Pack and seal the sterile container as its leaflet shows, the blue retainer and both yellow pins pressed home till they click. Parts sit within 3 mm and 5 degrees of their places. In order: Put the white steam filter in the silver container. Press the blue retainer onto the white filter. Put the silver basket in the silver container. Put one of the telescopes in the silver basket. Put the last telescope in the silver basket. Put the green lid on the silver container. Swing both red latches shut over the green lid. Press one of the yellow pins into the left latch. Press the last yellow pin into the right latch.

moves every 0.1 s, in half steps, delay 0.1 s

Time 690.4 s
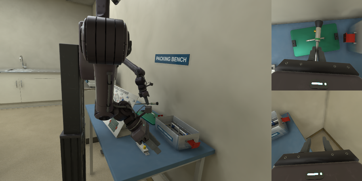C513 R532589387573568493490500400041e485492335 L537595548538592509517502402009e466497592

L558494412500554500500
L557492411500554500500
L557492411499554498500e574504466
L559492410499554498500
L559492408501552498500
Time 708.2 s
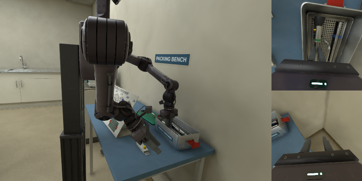C513 R532589386573568493490500400041e485492336 L564612480509600503593490534009e519510532

L496496501
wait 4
L498502499
L499508496
L499512496
L499512498
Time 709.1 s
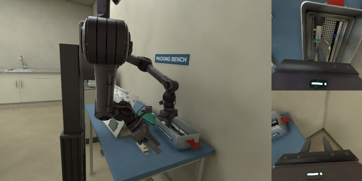C513 R532589386573568493490500400041e485492336 L564613480509600503593490534009e518511531

L498512501
L496512501
L497512503
L497510503
L496506501
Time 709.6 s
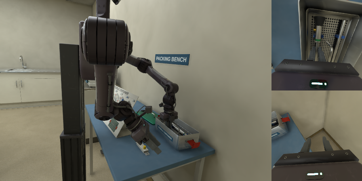C513 R532589386573568493490500400041e485492336 L565617479509600503593490534009e518513529

L496502499
hold
L494502502
hold
hold
L494502502498500501511
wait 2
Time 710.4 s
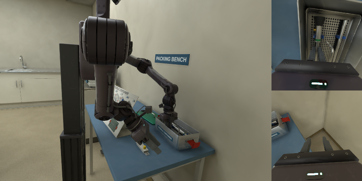C513 R532589386573568493490500400041e485492336 L564617479510599503593490534009e518513529

hold
hold
hold
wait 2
R513498509498494499500 L496482501500500500506
R530500521496486499500 L496462499
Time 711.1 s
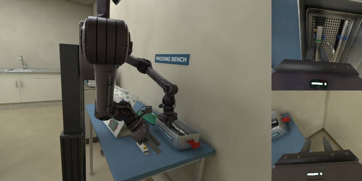C513 R532589386573568493490500400041e485492336 L564618479509600503593490534020e518513529

R552500534491474498500 L494438500e510466514
R569500544486464495500 L490420501502502499500e511456520
R575500549483454492500 L486416510503516503500e511452520
R573498549483450492500 L480422520506530509500
R568498546485448490500 L476436535509540510500
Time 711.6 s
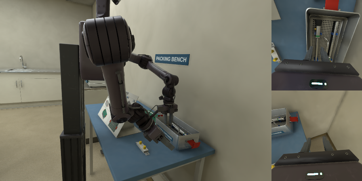C513 R550590397576565509522488403041e487492336 L562599480508600504596491526026e520501536

R564500545486446487500 L471452549511548510500e503440526
R561498544488446487500 L470468560513550509500e503428520
R561496544488448487500 L471480563515550509500e502440514
R559498544490448484500e530518511 L475488560514552507500e496462516
R560500546491448482500 L476492560514552505500e493476520
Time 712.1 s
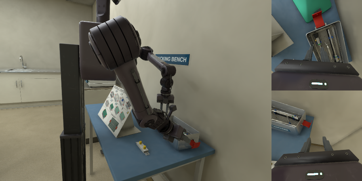C513 R568590409571558539563471428041e491495337 L555589494504599513598499480026e520486543

R566498547493448481500 L478496558515550502500e493476520
R567500549495448483500 L478502558517550502500e492480519
R569498548495452483500 L481500555516552500500e493478514
R566500545498458484500 L481502553516552500500e492484517
R553496536499470490500 L483500552516550498500e487492528
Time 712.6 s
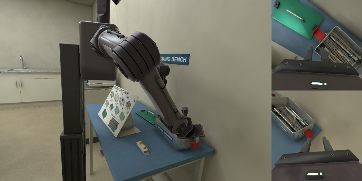C513 R585591420557551565582456462041e503500343 L550589508510597523580506440026e518481548

R536498526500482494500 L484502550514550496500
R516496514 L484504548513552495500
L484502548514552492500e477494539
L483502546514550490500e465514557
L485504545512550491500e451526573
